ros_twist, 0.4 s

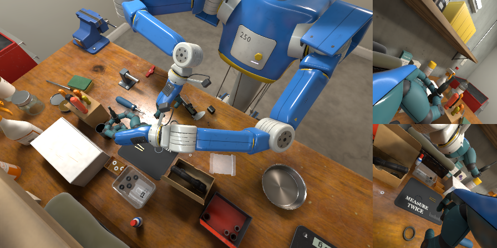R 517 -92 106, 1 1 -100, 99 -16 1, 29, tips 16 17 107, 16 78 108, 6 44 74. L 677 -158 218, -16 -96 -22, -99 17 0, 2, tips 17 -34 106, 19 -57 107, 7 -45 64. Base. Camera 738 168 688, -34 -28 -90, -63 78 0

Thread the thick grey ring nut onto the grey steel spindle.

right_twist: {linear: {x: -0.011, y: 0.007, z: -0.139}, angular: {x: -0.02, y: 0.00, z: -0.02}}
right_gripper: {position: 0.029}
right_thumb: {thumb_x: 0.000, thumb_y: 0.000, thumb_z: 0.000}
right_index: {index_x: 0.000, index_y: 0.000, index_z: 0.000}
right_middle: {middle_x: 0.000, middle_y: 0.000, middle_z: 0.000}
left_twist: {linear: {x: 0.000, y: 0.000, z: 0.000}, angular: {x: 0.00, y: 0.00, z: 0.00}}
left_gripper: {position: 0.000}
left_thumb: {thumb_x: 0.000, thumb_y: 0.000, thumb_z: 0.000}
left_index: {index_x: 0.000, index_y: 0.000, index_z: 0.000}
left_middle: {middle_x: 0.000, middle_y: 0.000, middle_z: 0.000}
cmd_vel: {linear: {x: 0.000, y: 0.000}, angular: {z: 0.000}}
